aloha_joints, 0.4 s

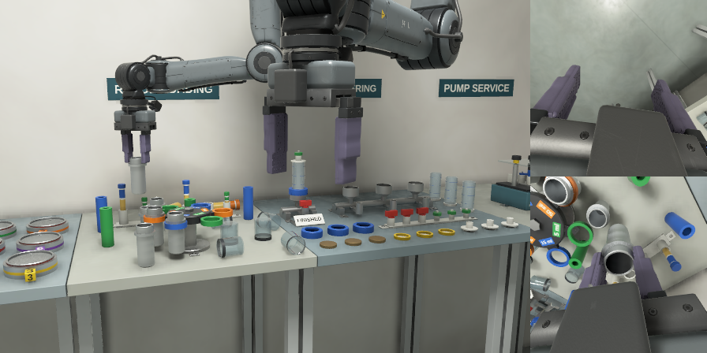R joints -6 -7 51 99 -50 -90 -30, 280 -455 218, 0 0 -100, 49 -87 0, 37. L joints 13 2 4 87 6 -100 -10, 505 295 301, 0 0 -100, 0 -100 0, 94. Torso joints 756. Base. Camera 957 655 394, -71 -68 -18, -69 72 0
[0.225, 0.036, 0.066, 1.523, 0.110, -1.751, -0.180, 1.00, -0.099, -0.114, 0.893, 1.720, -0.880, -1.567, -0.530, 0.40, 0.756, 0.000, 0.000, 0.000]

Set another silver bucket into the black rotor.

[0.224, 0.035, 0.066, 1.524, 0.110, -1.751, -0.180, 1.00, -0.217, -0.197, 0.835, 1.836, -0.942, -1.529, -0.555, 0.33, 0.756, 0.000, 0.000, 0.000]
